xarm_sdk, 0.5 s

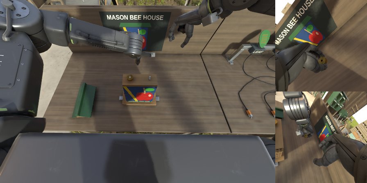R 481 -151 311, 0 0 -100, 77 64 0, 40, tips 13 13 104, 20 66 105, 5 66 105, -8 34 56, -18 33 50. L 543 4 141, 1 0 -100, -100 4 -1, 20, tips 13 -23 104, 19 -56 105, 4 -56 105, -8 -34 48, -18 -34 43. Base. Camera 119 0 564, 47 1 -88, 1 -100 0
right.set_servo_cartesian([481.3, -151.4, 311.0, -179.9, 0.0, 129.9])
right.set_gripper_position(426)
right.move_thumb(13.1, 12.6, 104.2)
right.move_index(19.8, 65.5, 105.2)
right.move_middle(5.4, 65.6, 104.9)
right.move_ring(-8.3, 33.6, 55.6)
right.move_little(-17.8, 32.8, 49.9)
left.set_servo_cartesian([543.1, 3.5, 141.5, -179.3, -0.1, -92.1])
left.set_gripper_position(214)
left.move_thumb(12.6, -23.0, 103.9)
left.move_index(19.3, -55.7, 105.3)
left.move_middle(4.5, -56.1, 104.8)
left.move_ring(-8.1, -34.2, 47.8)
left.move_little(-18.0, -33.7, 43.4)
base.move(0.0, 0.0, 0.0)

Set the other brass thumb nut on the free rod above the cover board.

right.set_servo_cartesian([481.1, -151.7, 311.2, -179.9, 0.1, 129.9])
right.set_gripper_position(428)
right.move_thumb(12.6, 12.1, 104.2)
right.move_index(20.3, 65.6, 105.1)
right.move_middle(5.4, 65.8, 105.0)
right.move_ring(-8.3, 33.6, 55.8)
right.move_little(-17.4, 33.1, 49.0)
left.set_servo_cartesian([426.8, -31.9, 228.4, -180.0, 0.2, -90.8])
left.set_gripper_position(59)
left.move_thumb(13.6, -34.9, 99.9)
left.move_index(18.6, -49.6, 103.0)
left.move_middle(4.5, -49.7, 102.6)
left.move_ring(-8.1, -34.4, 47.6)
left.move_little(-17.7, -33.8, 43.4)
base.move(0.0, -0.2, 0.0)
